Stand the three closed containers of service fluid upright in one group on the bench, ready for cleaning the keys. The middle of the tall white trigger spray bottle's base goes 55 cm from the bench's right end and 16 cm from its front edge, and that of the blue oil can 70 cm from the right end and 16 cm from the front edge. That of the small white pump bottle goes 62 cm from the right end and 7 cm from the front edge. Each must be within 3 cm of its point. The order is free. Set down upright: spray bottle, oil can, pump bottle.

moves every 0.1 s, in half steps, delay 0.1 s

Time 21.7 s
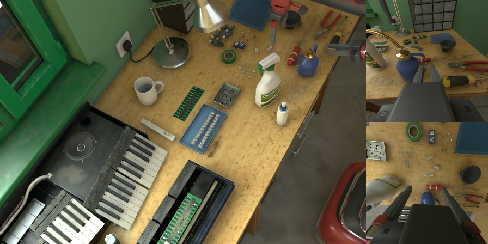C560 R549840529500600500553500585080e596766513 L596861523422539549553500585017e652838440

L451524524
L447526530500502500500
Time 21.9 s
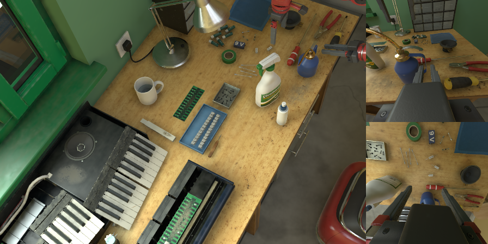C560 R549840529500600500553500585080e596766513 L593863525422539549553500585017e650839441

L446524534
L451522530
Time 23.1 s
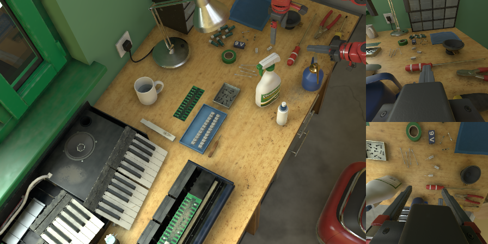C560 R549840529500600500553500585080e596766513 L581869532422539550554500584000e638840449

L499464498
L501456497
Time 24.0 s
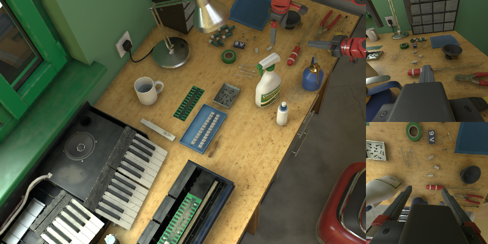C560 R549840529500600500553500585080e596766513 L581863532422539549553500585000e639837449

L552492460501468497500
L552492450501462497500
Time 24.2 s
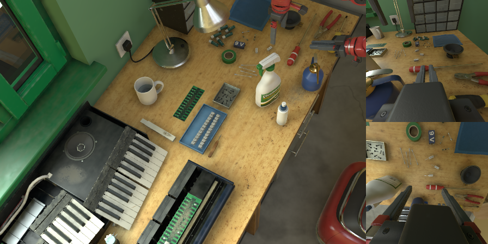C560 R549840529500600500553500585080e596766513 L584862530420540544548500588016e642836450

L545492442500460500500e536456536
L535494437500462500500e527458529
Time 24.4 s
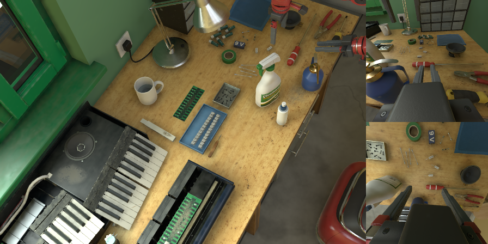C560 R549840529500600500553500585080e596766513 L589862526416540536539499592017e646833452

L521492439499464503500e519466529
L511492447501470502500e509472526
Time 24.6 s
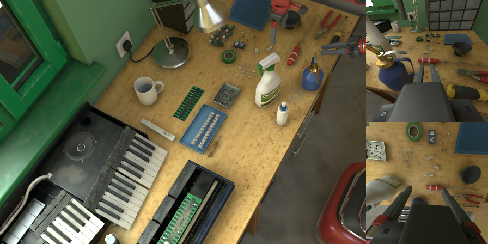C560 R549840529500600500553500585080e596766513 L592862521412540526528499596017e649830454

L506496457499476503500e507484521
L504494475500484500500
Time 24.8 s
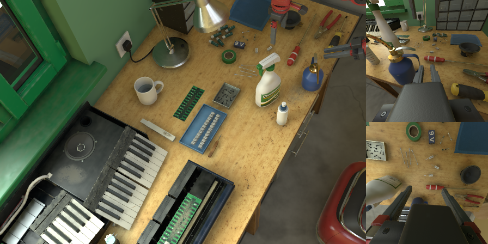C560 R549840529500600500553500585080e596766513 L594862516410539517519500598017e651828456

L502496487
hold
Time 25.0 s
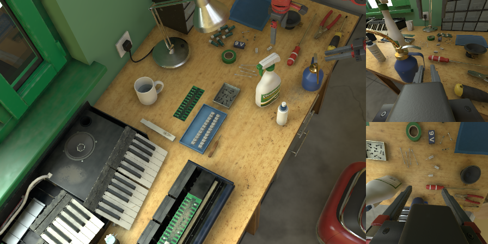C560 R549840529500600500553500585080e596766513 L594861514409539512513500599017e651827457

hold
hold
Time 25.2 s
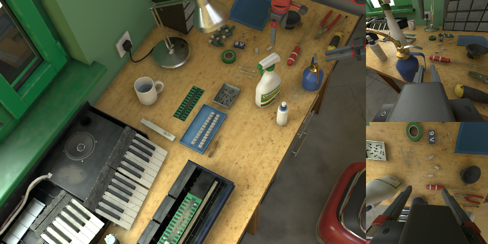C560 R549840529500600500553500585080e596766513 L594861514409539511512500599017e651827457

L482506498
L461514499499502503500
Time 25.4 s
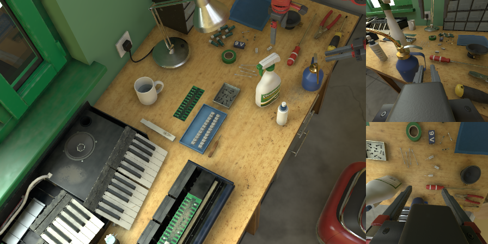C560 R549840529500600500553500585080e596766513 L594861514409540511512500599017e651826457

L441522500
L435524502
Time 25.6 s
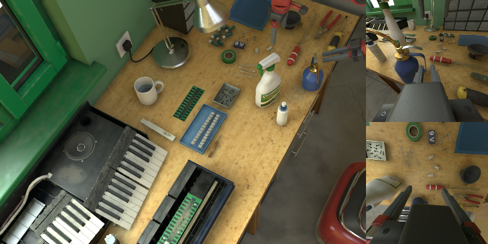C560 R549840529500600500553500585080e596766513 L590863514409539511512500599017e650828457

L433524503
L440522504
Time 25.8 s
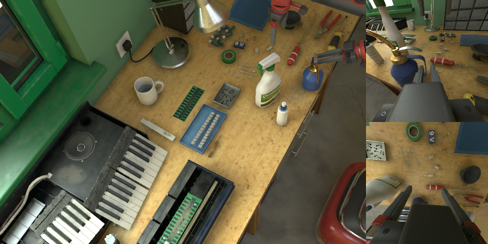C560 R549840529500600500553500585080e596766513 L584865514408538511512501599017e646830457

L453518506
L465512502502502499483
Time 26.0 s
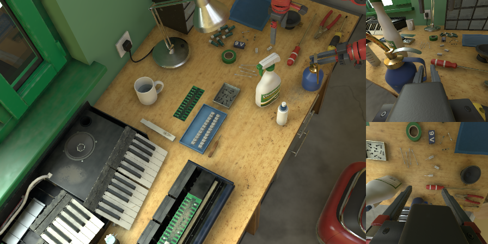C560 R549840529500600500553500585080e596766513 L579868515408538511512501599017e642831458

L480506499
L491502499
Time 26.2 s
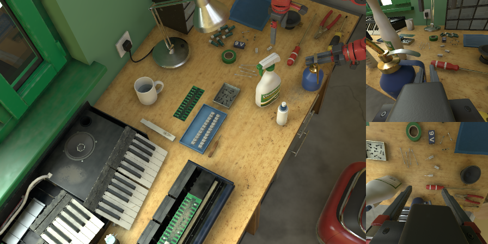C560 R549840529500600500553500585080e596766513 L576869515408538511512500599006e640832459

hold
L498500501500500500500
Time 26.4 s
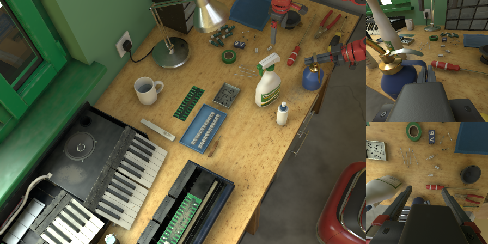C560 R549840529500600500553500585080e596766513 L575869515408539512513500599003e639832458

hold
hold
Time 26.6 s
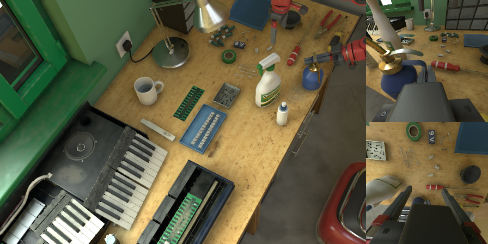C560 R549840529500600500553500585080e596766513 L575869515408539511512501599003e639832459

L499494498
L499484498
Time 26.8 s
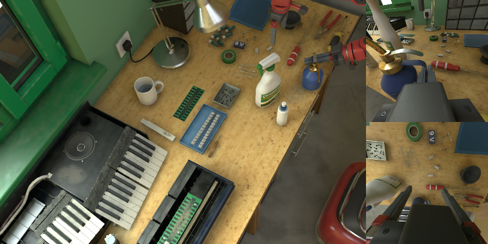C560 R549840529500600500553500585080e596766513 L575869515408539511512501599003e639832459

L500466500
L502452499
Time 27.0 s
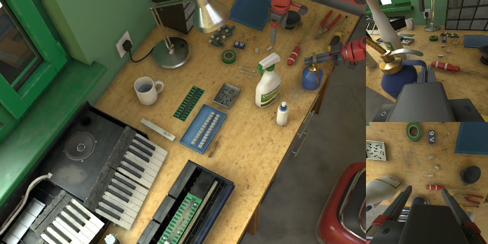C560 R549840529500600500553500585080e596766513 L575868515409539512513500599003e639832458

L503456497
hold
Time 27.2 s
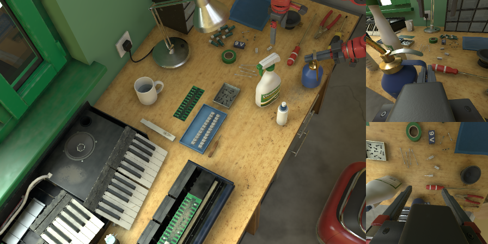C560 R549840529500600500553500585080e596766513 L575864515409539512513499599003e640832458

L501490496
hold
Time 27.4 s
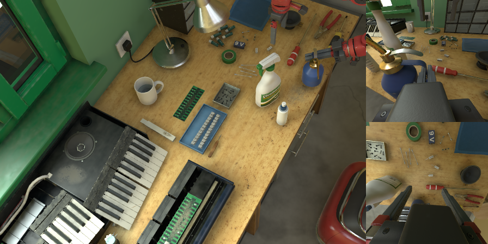C560 R549840529500600500553500585080e596766513 L575862515409539512513500599003e640831457

hold
L495476485497498499500
L489456468497496499500
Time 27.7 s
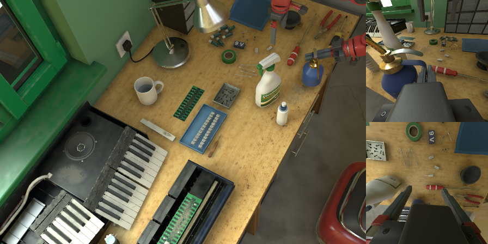C560 R549840529500600500553500585080e596766513 L575862515409539512513500599003e640831457

L480432443
L476420421
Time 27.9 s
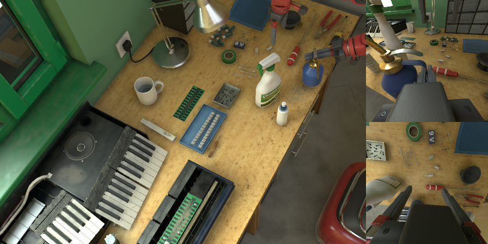C560 R549840529500600500553500585080e596766513 L574859514409540511512500599003e641831456

L470412404
L466414393499500503500
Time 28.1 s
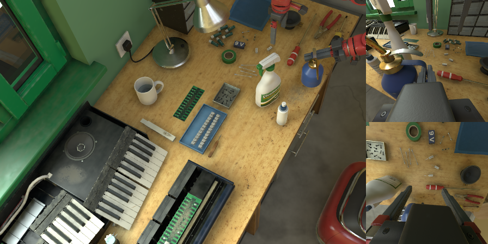C560 R549840529500600500553500585080e596766513 L572853508409540511512500599003e643832452

L457416392e519496440
L448418395e510488452
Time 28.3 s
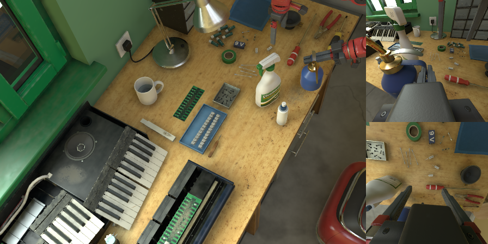C560 R549840529500600500553500585080e596766513 L570846499409541511512500599003e645833445

L437424399497500503500e501482461
L425428403e490478472
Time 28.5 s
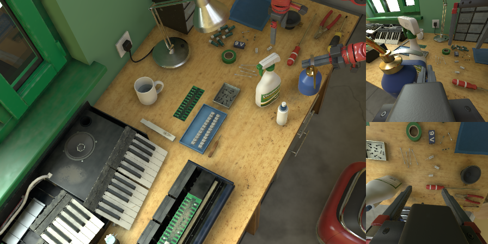C560 R549840529500600500553500585080e596766513 L565839490409540512513500599003e646832440

L415434411e479474482
L405442419499500503500e468470492
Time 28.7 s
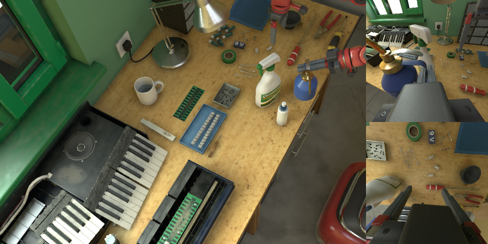C560 R549840529500600500553500585080e596766513 L559833482409540512514500599003e646830437

L399450432499502503500e458468502
L396462441499504503500e450466509
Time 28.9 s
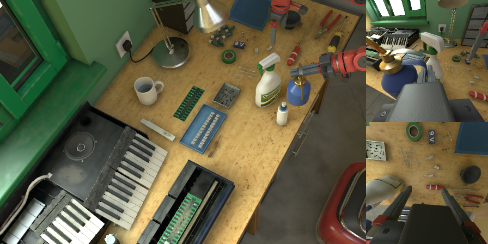C560 R549840529500600500553500585080e596766513 L551829474409540512514501599003e644827436

L397474454499506503500
L395484461501508502500
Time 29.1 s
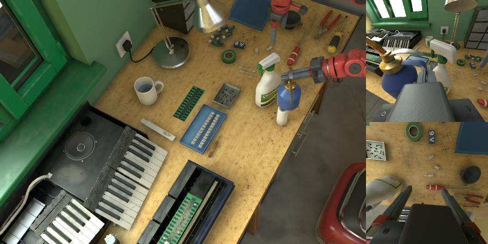C560 R549840529500600500553500585080e596766513 L542826469409540513515501599003e640824437

L393502474501512502500
L393516485501516502500e414496503
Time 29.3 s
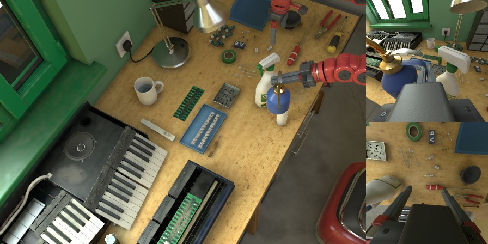C560 R549840529500600500553500585080e596766513 L533825465410540515517501599003e635821438

L396530495498520501500e402518494
L402536499498524501500e398528488
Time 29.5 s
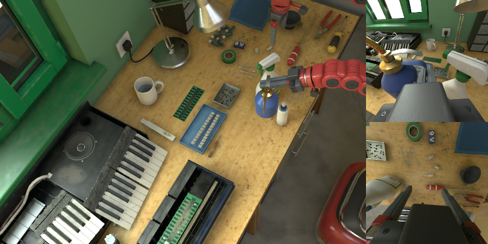C560 R549840529500600500553500585080e596766513 L523826464410540519521501598003e628820438

L415544505500534500500e401534474
L432546507500542500500e405542460
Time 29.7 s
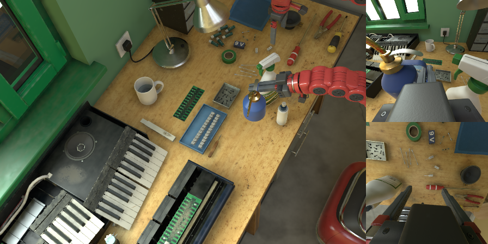C560 R549840529500600500553500585080e596766513 L514829463412540524527501596003e619822437

L458544507500546500500e415552445
L481544507500548500500e427556437
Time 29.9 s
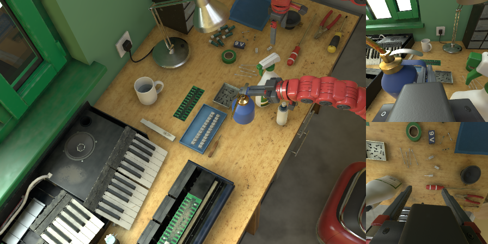C560 R549840529500600500553500585080e596766513 L507834464415540535538500593003e611826434

L499544504500548500500
L512542504500550500500
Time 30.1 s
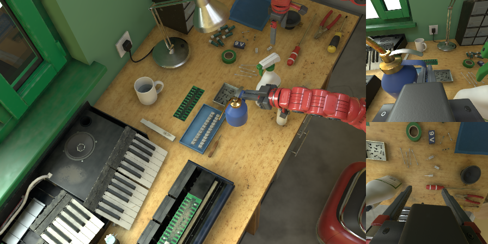C560 R549840529500600500553500585080e596766513 L504839464421540546550500586003e605831429

L525542499499548503500
L542544498500548500500
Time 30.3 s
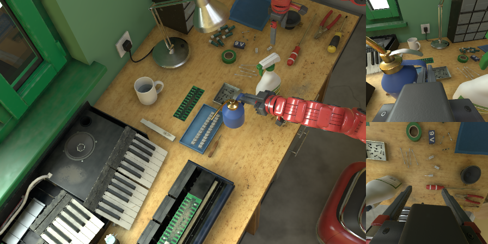C560 R549840529500600500553500585080e596766513 L505843465428540557562500578003e600835423

L552544496500548500500
L556540495500548500500
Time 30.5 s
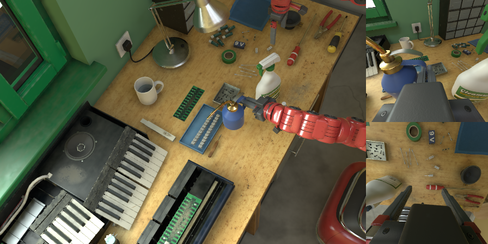C560 R549840529500600500553500585080e596766513 L508847465437540566573500569003e597839417

L557540494500546500500
L559538494500544500500
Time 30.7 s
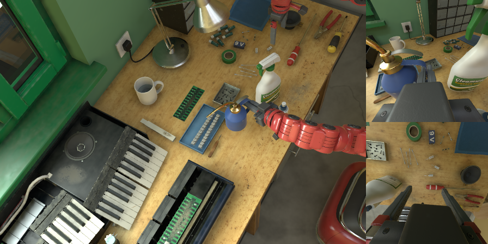C560 R549840529500600500553500585080e596766513 L512851464447540575582500558003e595841412

L561536493500542500500
L563534492500542500500
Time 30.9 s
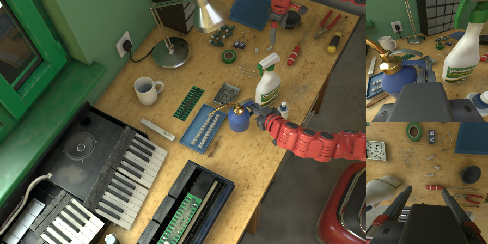C560 R549840529500600500553500585080e596766513 L517855464457540581588500547003e594843409

L558530490501540502500
L556530491501536502500
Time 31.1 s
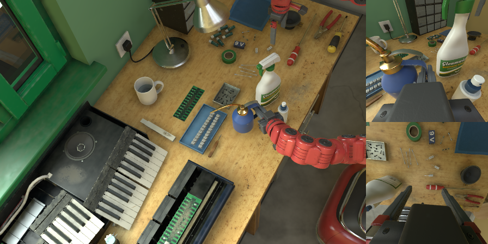C560 R549840529500600500553500585080e596766513 L522858463467540586593500536003e592845406

L542534493500528500500
L528540496500518500500
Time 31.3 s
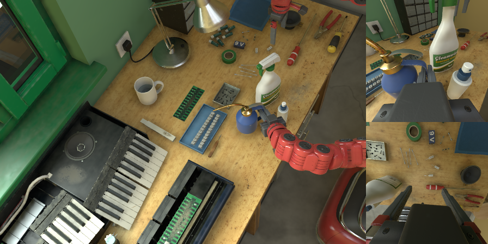C560 R549840529500600500553500585080e596766513 L527861462477540589597500525003e591847403

L514538497
L507530495
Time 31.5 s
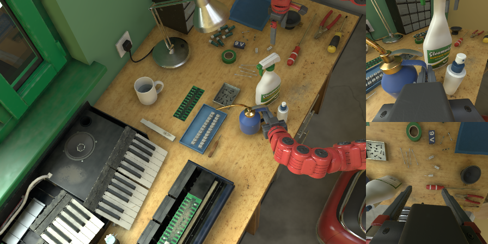C560 R549840529500600500553500585080e596766513 L530865462483540590598499518003e590848401

L504516499
L502506499501500502512
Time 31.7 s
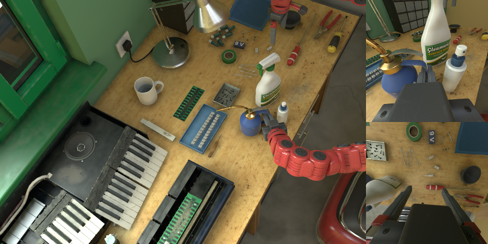C560 R549840529500600500553500585080e596766513 L531868462485540590599499517003e590850400

hold
hold
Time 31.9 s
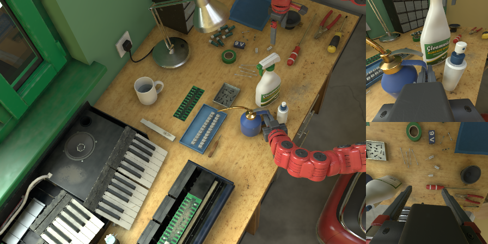C560 R549840529500600500553500585080e596766513 L531869462484539591599500517003e591850400

hold
hold
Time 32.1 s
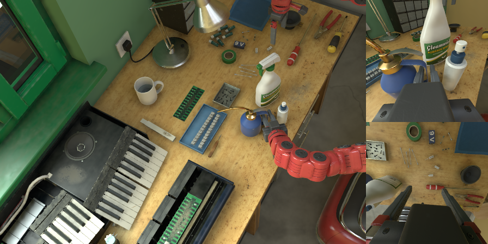C560 R549840529500600500553500585080e596766513 L531869462484539591599500517015e590850400

hold
hold
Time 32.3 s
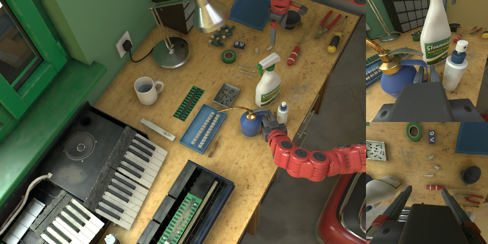C560 R549840529500600500553500585080e596766513 L531869462484539591599500517015e590850400

hold
L500498500
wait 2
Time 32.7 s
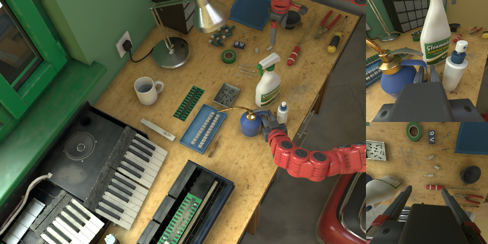C560 R549840529500600500553500585080e596766513 L531869462484539591599500517015e590850400

hold
L504490482
L507480461
